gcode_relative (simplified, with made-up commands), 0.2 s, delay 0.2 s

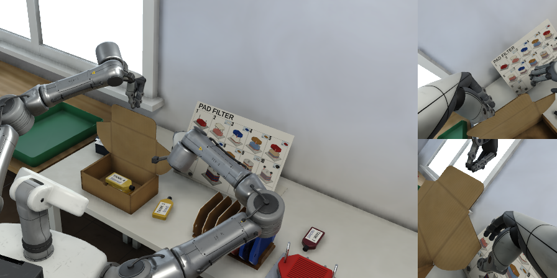R 730 -111 195, 52 15 -84, 81 24 54, 50, tips 13 18 134, 25 84 136, 6 84 135, -11 85 131. L 747 66 343, 0 0 -100, -96 27 0, 0, tips 17 -41 135, 25 -55 136, 7 -55 136, -11 -56 132. Base. Camera -643 -567 1152, 82 21 -53, 29 -95 8

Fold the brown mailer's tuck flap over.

T1 G91 G1 X-0.7 Y0.7 Z0.0 A0.0 B0.0 C0.0 S49.4
T2 G91 G1 X-2.0 Y0.0 Z-9.2 A0.0 B0.0 C0.0 S0.1
T2 M100 (thumb) 0.7 -5.2 -1.7
T2 M100 (index) -0.8 5.2 -1.8
T2 M100 (middle) 0.0 1.9 -1.0
